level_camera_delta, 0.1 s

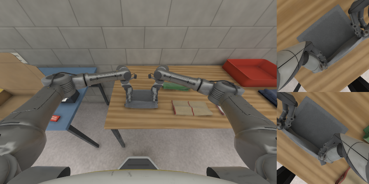R 120 585 424, -7 61 -79, -13 78 61, 0, tips 17 43 135, 26 55 136, 6 59 135, -11 51 131. L -64 586 424, 6 61 -79, -14 -78 -61, 0, tips 17 -39 135, 25 -53 135, 8 -57 135, -11 -51 131. Base. Head 0 49. Camera 643, 0 75 66, 100 0 0

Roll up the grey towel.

R501506509500500500500t505537480i494478490m500490495r500500500 L498506508500500500499t505464482i495521489m498511495r500500500 B500500500
